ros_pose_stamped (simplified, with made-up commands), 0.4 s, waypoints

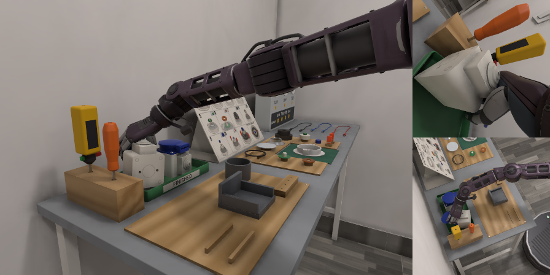R 639 -452 74, 35 -28 -89, 68 73 4, 42, tips 17 9 104, 15 72 104, 3 53 103, -8 79 102, -26 72 92. Base. Camera 268 138 283, 28 -93 -23, -96 -29 0
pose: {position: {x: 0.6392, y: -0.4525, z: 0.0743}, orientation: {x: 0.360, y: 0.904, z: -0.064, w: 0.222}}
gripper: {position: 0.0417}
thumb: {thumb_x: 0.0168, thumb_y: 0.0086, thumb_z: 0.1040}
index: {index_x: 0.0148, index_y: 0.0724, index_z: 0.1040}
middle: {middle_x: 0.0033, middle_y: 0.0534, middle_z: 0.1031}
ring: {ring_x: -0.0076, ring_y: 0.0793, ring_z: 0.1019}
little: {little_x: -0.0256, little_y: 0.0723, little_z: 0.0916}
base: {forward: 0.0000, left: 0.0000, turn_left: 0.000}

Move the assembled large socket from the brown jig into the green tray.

pose: {position: {x: 0.6404, y: -0.4534, z: 0.0745}, orientation: {x: 0.350, y: 0.905, z: -0.089, w: 0.225}}
gripper: {position: 0.0264}
thumb: {thumb_x: 0.0138, thumb_y: 0.0182, thumb_z: 0.1038}
index: {index_x: 0.0174, index_y: 0.0617, index_z: 0.1046}
middle: {middle_x: 0.0033, middle_y: 0.0590, middle_z: 0.1045}
ring: {ring_x: -0.0106, ring_y: 0.0778, ring_z: 0.1021}
little: {little_x: -0.0230, little_y: 0.0702, little_z: 0.0917}
base: {forward: 0.0001, left: -0.0001, turn_left: 0.000}
